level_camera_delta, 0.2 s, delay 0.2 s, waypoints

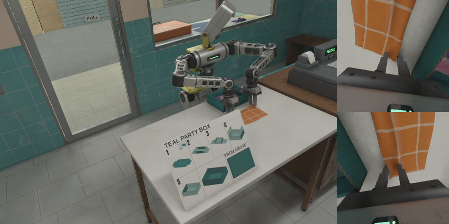R 302 866 1274, 8 99 -15, 50 -17 -85, 26. L 470 866 1375, 8 99 -15, -50 17 85, 26. Base. Camera 1732, -6 54 84, 99 10 0

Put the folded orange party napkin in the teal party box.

R493496511499500499500 L493496511499500500500 B500500500
